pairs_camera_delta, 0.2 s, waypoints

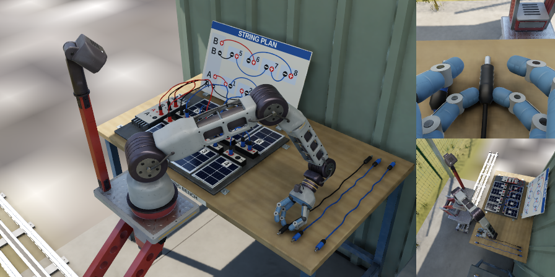R 284 310 1670, -54 83 -13, -71 -37 59, 43, tips 18 -29 147, 18 30 147, -18 14 145, -18 -14 145. Camera 1267, -6 -81 -58

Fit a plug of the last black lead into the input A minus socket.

position x=-25 y=-72 z=-52 rotation rx=-1.0 ry=+7.9 rz=-0.2 grip=-1 thumb thumb_x=+0 thumb_y=+0 thumb_z=+0 index index_x=+0 index_y=+0 index_z=+0 middle middle_x=+0 middle_y=-18 middle_z=-8 ring ring_x=+0 ring_y=+18 ring_z=-8
